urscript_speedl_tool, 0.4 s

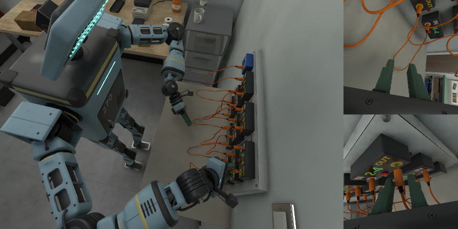R 210 611 103, 74 61 29, -17 59 -79, 25. L 96 793 376, 50 50 -71, -15 -75 -64, 25. Base. Camera 896, 0 88 47, 100 0 0

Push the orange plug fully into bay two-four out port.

speedl(in_tool([0.000, 0.000, 0.001, 0.00, 0.00, 0.00]), a=5) # right
rq_move(255) # right
speedl(in_tool([0.000, 0.000, 0.000, 0.00, 0.00, 0.00]), a=5) # left
rq_move(198) # left
set_base([0.000, 0.000, 0.000])
